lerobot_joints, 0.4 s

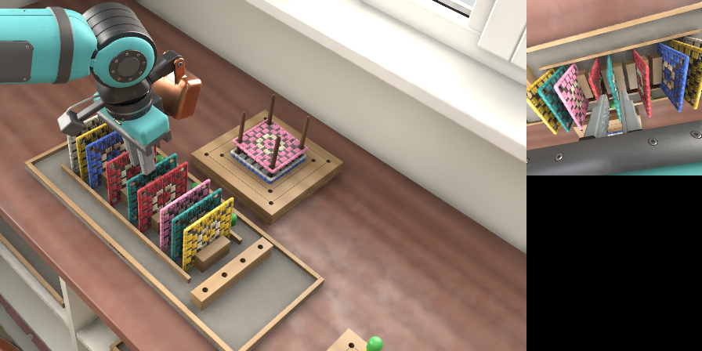R joints 26 -16 118 3 69 -18, 474 -194 932, 15 -3 -99, 15 99 0, 16. Camera -34 -667 1593, 64 33 -70, 55 -83 11
{"j1.pos": 26.5, "j2.pos": -16.4, "j3.pos": 118.4, "j4.pos": 2.9, "j5.pos": 69.3, "j6.pos": -18.4, "grip.pos": 15}

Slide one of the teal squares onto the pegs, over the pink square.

{"j1.pos": 26.4, "j2.pos": -15.4, "j3.pos": 120.6, "j4.pos": 2.8, "j5.pos": 66.1, "j6.pos": -17.9, "grip.pos": 15}
